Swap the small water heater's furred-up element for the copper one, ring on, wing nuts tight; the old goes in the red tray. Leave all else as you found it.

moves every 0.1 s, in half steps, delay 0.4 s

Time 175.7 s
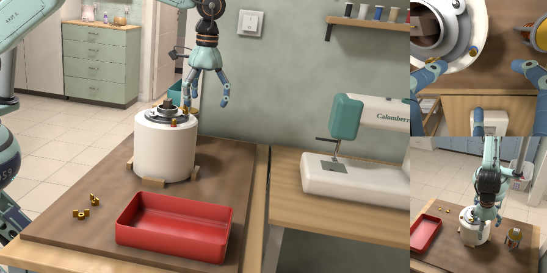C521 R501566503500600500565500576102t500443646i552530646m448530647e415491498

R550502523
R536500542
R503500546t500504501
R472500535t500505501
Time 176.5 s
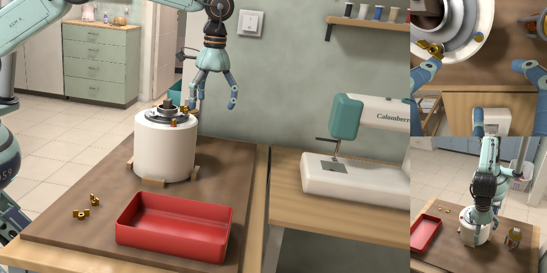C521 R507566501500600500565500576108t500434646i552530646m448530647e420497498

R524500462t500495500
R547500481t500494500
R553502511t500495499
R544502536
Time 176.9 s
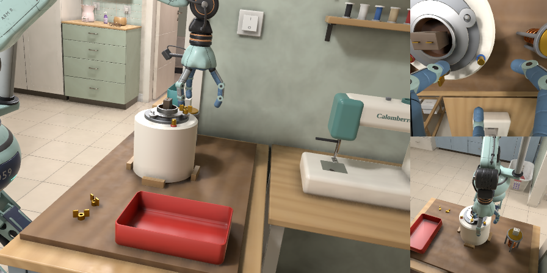C521 R497565500501600500565500576101t500445647i552530646m448530647e412489496

R515500546t500502500
R485500542t500505500
R461498520t500506501
R447498497t500505501
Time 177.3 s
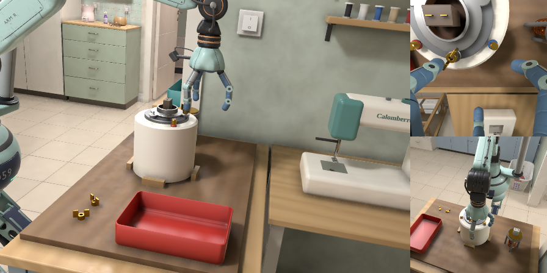C521 R504565496500600500566500575107t500436647i552530646m448530647e419495495

R455498470t500502500
R477498454t500499500
R511500457t500495500
R539500471t500494500
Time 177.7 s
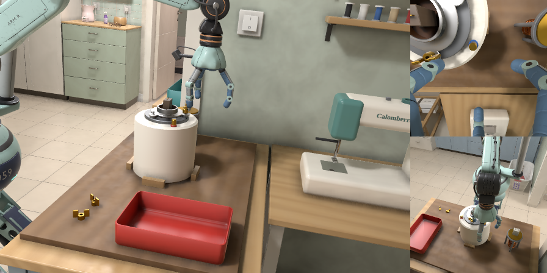C521 R503565503500600500565500576104t500439646i552530646m448530647e417494498

R551502500t500494500
R550502527
R527500545t500501500
R500500547t500504500
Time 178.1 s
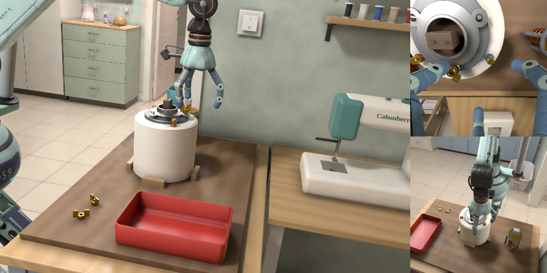C521 R498565496500600500565500576101t500444647i552530646m448530647e413489495

R469498530t500505500
R449498508t500505500
R451498480t500503500
R468498459
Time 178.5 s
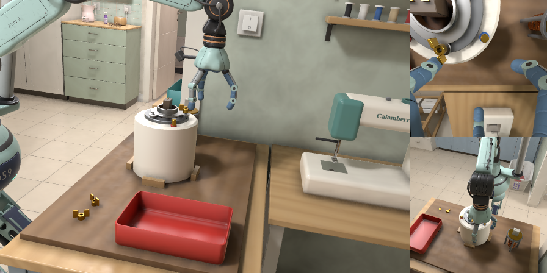C521 R507565499500600500565500576108t500434646i552530646m448530647e421498497

R499500455t500497500
R526500463t500495500
R542502484t500494500
R543502507
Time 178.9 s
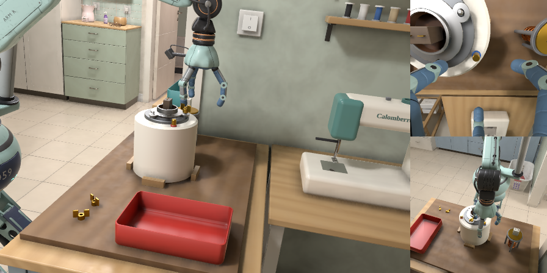C521 R499565502500600500565500576101t500444647i552530646m448530647e413489497

R532500521t500499500
R518500522
R507500514
hold
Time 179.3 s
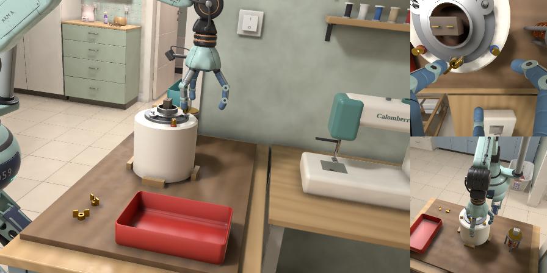C521 R502565495500600500565500576104t500441647i552530646m448530647e416493495

hold
R499482496
R498466491
R488470487500498500500
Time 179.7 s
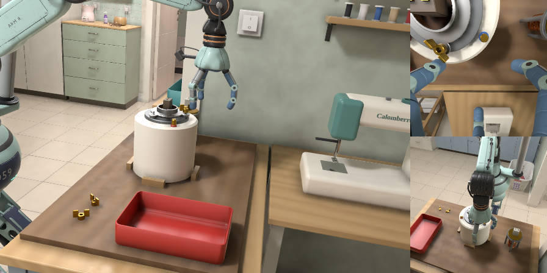C521 R507565498500600500565500576104t500440647i552530646m448530647e421498496

R479484483500496500500t500506500i495497500m505497500
R477492483500494500500t500512500i489494500m510494500
R481498486m510494500
R482502488500496500500t500508500i489494500m510494500
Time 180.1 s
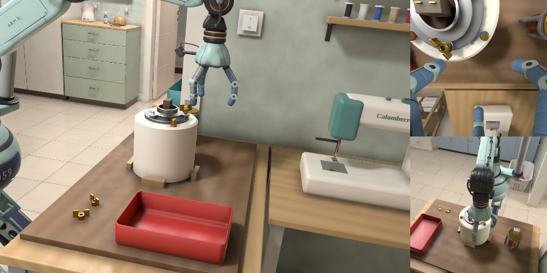C521 R507561498500600500565500576104t500440647i552530646m448530647e420497496

R482502488500496500500t500504500i490494500m510494500
R482500486500496500500t500503500i490494500m510494500
R482500486t500511500i490494500m511494500
R482502486500496500500t500512500i490494500m511494500
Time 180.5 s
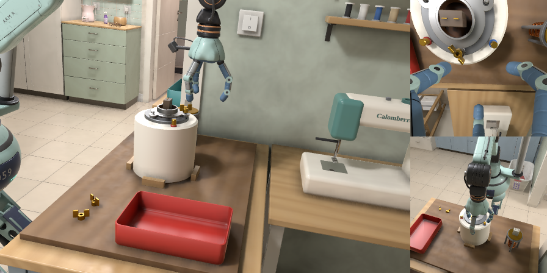C521 R502559494500600500563500578086t500449647i544525646m455526647e416492494

R482502488500496502500t500512500i490494500m511494500
R484500488500496502500t500512500i490494500m510494500
R484502487500496500500t500512500i496497500m505497500
R482502486500496500500t500505500i496498500m504497500
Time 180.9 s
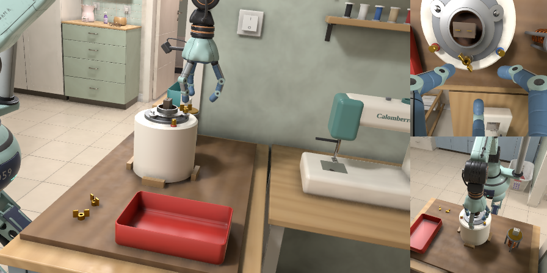C521 R498559491501600500561499580065t500455647i533519647m466519647e412488493

R482500488t500506500i498499500
R489500494500498500500t500505498i492496497m508495497
Rt500503500i499499500m501500500
hold
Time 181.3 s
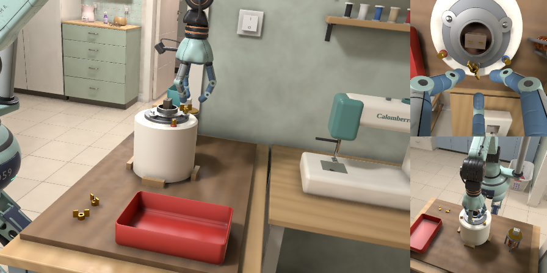C521 R494560489500600500558500581038t500471647i522513647m477513647e409486492

hold
R500518500500502500500
R500534500
R500536500500502500500
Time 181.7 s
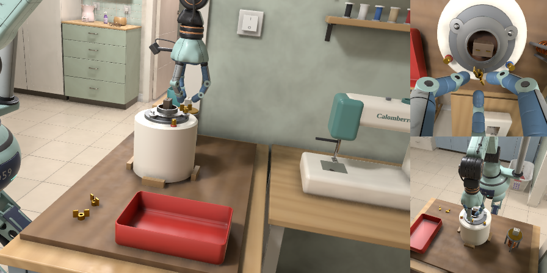C521 R492560487500600500557500582026t500477646i518510645m482510646e407484492

R500528500500502500500
R500516500
R500506500
hold
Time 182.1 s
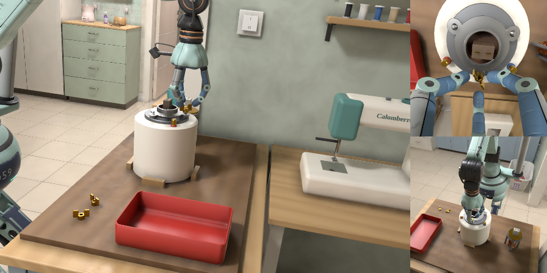C521 R492564487500600500557500582030t500476647i520511647m480512647e407484492

Rt500512500i490494500m511494500
hold
Rt500507499i494497499m506496499
Rt500503498i496498497m505497497
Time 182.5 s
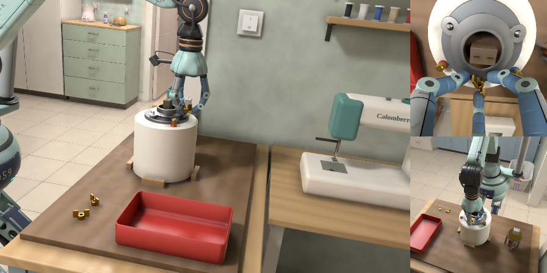C521 R492568487500600500558500581030t500476647i520511647m480512647e408485492

Rt500503497i495498496m505498496
Rt500502498i496498497
Rt500504499i495497498m506499498
hold
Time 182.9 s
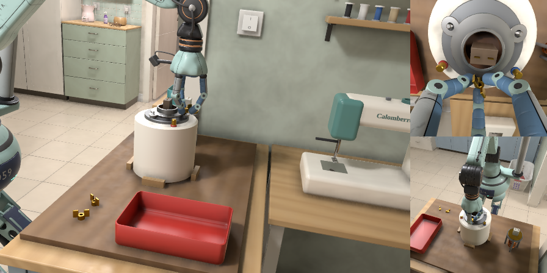C521 R492568487500600500558500581014t500485647i513507647m487507648e408485492

Rt500504499
hold
Ri495497498
R500498502500494500500
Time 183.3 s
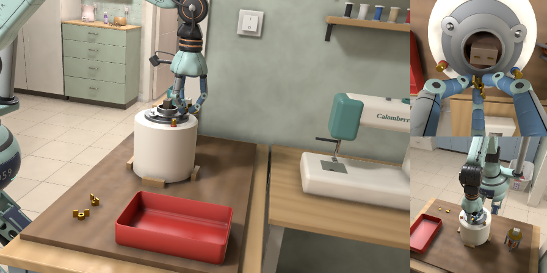C521 R492568487500600500558500581013t500486646i513507645m487506646e408485492

R500494502500486500500
R500490502500480500500
R500486500500476500500
R501476496500482500500
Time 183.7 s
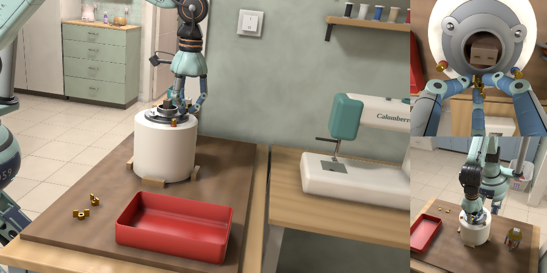C521 R492568487500600500558500581012t500486646i513507646m487506646e408485492

R499462494
R490460478500502500500
R480472449500506500500i494496497m505500498
R471486424500510500500
